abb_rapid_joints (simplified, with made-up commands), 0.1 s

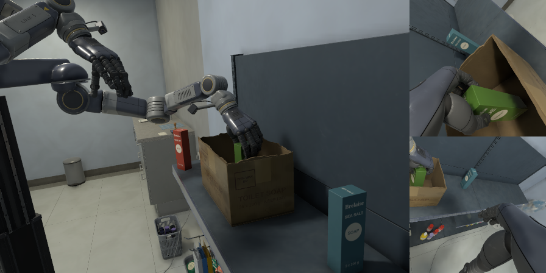R joints -2 113 -63 85 71 -116 79, 424 66 398, 0 0 -100, 100 0 0, 96, tips 15 -12 123, 21 106 124, 4 106 125, -13 107 122, -28 104 102. L joints 47 76 -63 61 73 -68 -37, 662 333 172, 15 18 -97, -77 64 0, 35, tips 16 -20 124, 21 -70 125, 4 -70 125, -12 -69 122, -28 -66 110. Torso joints 831. Camera 984 -444 444, -49 84 -24, 87 49 -9
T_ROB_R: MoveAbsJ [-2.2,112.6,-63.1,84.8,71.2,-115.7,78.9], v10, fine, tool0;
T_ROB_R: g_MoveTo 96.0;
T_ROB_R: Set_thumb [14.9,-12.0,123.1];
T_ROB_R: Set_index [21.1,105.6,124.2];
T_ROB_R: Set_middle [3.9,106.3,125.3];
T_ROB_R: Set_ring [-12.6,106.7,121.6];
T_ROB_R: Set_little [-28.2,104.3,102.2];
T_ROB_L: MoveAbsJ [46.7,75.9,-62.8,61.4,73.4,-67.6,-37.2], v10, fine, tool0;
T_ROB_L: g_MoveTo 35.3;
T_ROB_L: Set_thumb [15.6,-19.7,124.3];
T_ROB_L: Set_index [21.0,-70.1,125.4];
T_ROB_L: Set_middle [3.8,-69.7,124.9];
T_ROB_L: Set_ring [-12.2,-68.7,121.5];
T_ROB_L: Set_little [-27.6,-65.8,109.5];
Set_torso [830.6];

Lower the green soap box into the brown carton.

T_ROB_R: MoveAbsJ [-2.2,112.7,-63.1,84.8,71.3,-115.8,78.9], v10, fine, tool0;
T_ROB_L: MoveAbsJ [46.9,74.5,-63.2,61.8,72.5,-66.6,-37.5], v80, fine, tool0;
T_ROB_L: g_MoveTo 20.6;
T_ROB_L: Set_thumb [16.5,-35.7,121.3];
T_ROB_L: Set_index [20.7,-60.0,123.2];
T_ROB_L: Set_middle [4.7,-64.8,123.9];
T_ROB_L: Set_ring [-12.2,-67.6,121.5];
T_ROB_L: Set_little [-27.5,-65.6,109.5];
